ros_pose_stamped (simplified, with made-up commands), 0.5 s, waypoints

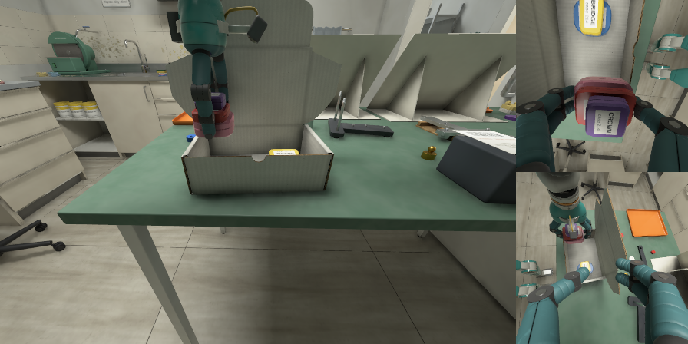R 548 -109 309, 24 56 -79, 97 -12 21, 37, tips 0 -27 145, 12 27 146, -12 27 146. L 502 71 117, -1 1 -100, -100 -4 1, 73, tips 0 47 145, 12 -43 147, -12 -43 147. Base. Head 0 32. Camera 198 -1 201, 85 0 -52, 0 -100 0
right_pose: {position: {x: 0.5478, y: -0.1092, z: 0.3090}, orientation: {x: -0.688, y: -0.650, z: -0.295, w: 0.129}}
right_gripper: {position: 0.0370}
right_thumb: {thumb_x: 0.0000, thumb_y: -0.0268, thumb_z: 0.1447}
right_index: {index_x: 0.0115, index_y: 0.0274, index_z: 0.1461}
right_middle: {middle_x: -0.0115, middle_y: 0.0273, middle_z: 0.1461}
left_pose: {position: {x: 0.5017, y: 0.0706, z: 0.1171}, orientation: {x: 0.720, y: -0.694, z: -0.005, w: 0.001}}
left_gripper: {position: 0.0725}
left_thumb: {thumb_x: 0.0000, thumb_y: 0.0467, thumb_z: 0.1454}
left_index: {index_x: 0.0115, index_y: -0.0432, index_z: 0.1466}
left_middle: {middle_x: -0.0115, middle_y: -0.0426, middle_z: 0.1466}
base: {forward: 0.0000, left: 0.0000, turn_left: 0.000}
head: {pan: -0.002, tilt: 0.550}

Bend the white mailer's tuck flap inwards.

right_pose: {position: {x: 0.6091, y: -0.0684, z: 0.3160}, orientation: {x: -0.688, y: -0.650, z: -0.297, w: 0.129}}
right_gripper: {position: 0.0404}
right_thumb: {thumb_x: 0.0000, thumb_y: -0.0292, thumb_z: 0.1455}
right_index: {index_x: 0.0115, index_y: 0.0283, index_z: 0.1470}
right_middle: {middle_x: -0.0115, middle_y: 0.0282, middle_z: 0.1470}
left_pose: {position: {x: 0.5211, y: 0.0555, z: 0.1167}, orientation: {x: 0.709, y: -0.705, z: -0.003, w: 0.001}}
left_gripper: {position: 0.0577}
left_thumb: {thumb_x: 0.0000, thumb_y: 0.0348, thumb_z: 0.1445}
left_index: {index_x: 0.0115, index_y: -0.0338, index_z: 0.1458}
left_middle: {middle_x: -0.0115, middle_y: -0.0333, middle_z: 0.1457}
base: {forward: 0.0001, left: -0.0003, turn_left: 0.000}
head: {pan: 0.013, tilt: 0.550}
